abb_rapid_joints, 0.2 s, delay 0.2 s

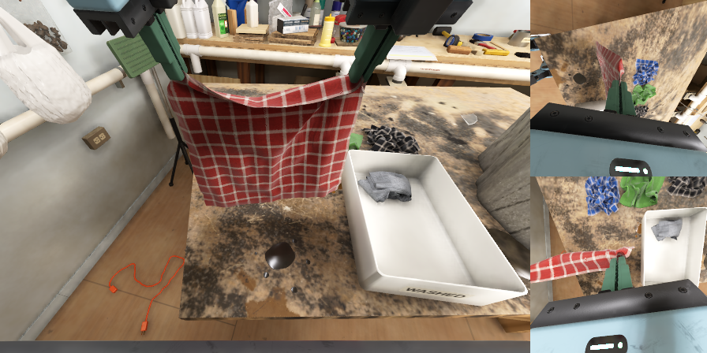R joints 148 34 -84 103 -78 98 -113, 478 -132 381, 37 3 -93, 6 -100 -1, 2. L joints 154 32 -92 99 110 -93 144, 478 122 385, 32 -7 -95, 91 -24 33, 2. Torso joints 425. Base. Head 0 47. Camera 184 0 483, 68 0 -73, 0 -100 0
T_ROB_R: MoveAbsJ [147.9,33.8,-84.0,102.6,-77.5,98.2,-112.6], vmax, fine, tool0;
T_ROB_R: g_MoveTo 2.0;
T_ROB_L: MoveAbsJ [153.9,32.5,-91.9,99.0,110.0,-92.8,143.5], vmax, fine, tool0;
T_ROB_L: g_MoveTo 1.8;
Set_torso [425.0];
Set_base [0.0,0.0,0.0];
Set_head [0.0,47.0];

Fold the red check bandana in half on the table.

T_ROB_R: MoveAbsJ [147.9,33.8,-84.1,102.6,-77.5,98.2,-112.7], vmax, fine, tool0;
T_ROB_R: g_MoveTo 0.0;
T_ROB_L: MoveAbsJ [154.2,34.3,-92.3,100.8,109.8,-90.3,157.4], vmax, fine, tool0;
T_ROB_L: g_MoveTo 1.6;
Set_base [-0.1,0.0,0.0];
Set_head [0.0,47.2];
